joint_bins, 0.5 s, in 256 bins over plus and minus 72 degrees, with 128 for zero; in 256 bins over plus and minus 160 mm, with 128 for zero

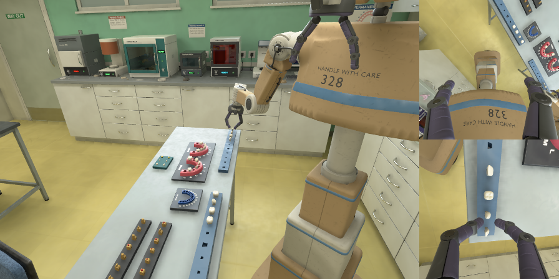R joints -3 20 119 78 29 -93 -90, -132 -656 72, 10 -14 -99, 55 -82 17, 19, tips 0 -18 146, 0 18 146. L joints 164 -18 -126 75 -21 81 -54, 281 -43 575, 0 0 -100, 0 -100 0, 126, tips 0 75 146, 0 -74 147. Torso joints 697. Base. Camera 899 184 679, -62 -63 -46, -70 71 -3

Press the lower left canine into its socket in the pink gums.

128 128 128 126 128 130 129 38 128 128 128 128 128 128 128 128 128 128 128 128 128 255 128 128 128 128 128 128 128 128 128 128
